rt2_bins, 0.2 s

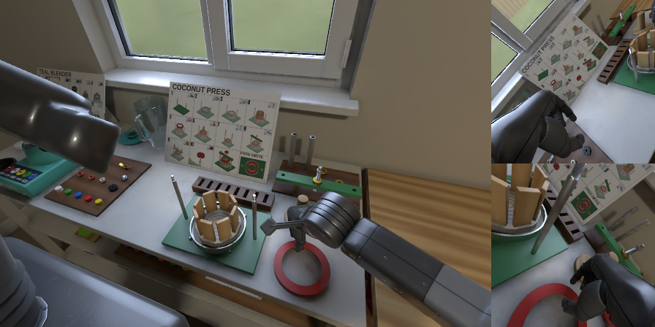R 444 -214 771, -8 -4 -100, 90 43 -9, 15, tips 15 26 124, 15 69 126, 6 43 74, -10 40 66, -21 39 60. L 410 330 955, 0 0 -100, -91 42 0, 14, tips 15 -26 124, 15 -67 126, 7 -43 74, -10 -40 66, -22 -39 59. Base. Camera 112 -221 1288, 71 29 -64, 35 -94 -4

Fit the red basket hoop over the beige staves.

0 127 128 121 128 128 128 230 128 130 128 128 125 128 128 128 128 128 128 128 128 128 128 128 128 128 128 128 128 217 128 128 128 128 128 128 128 128 128 128 128 128 128 128 128 128 128 128
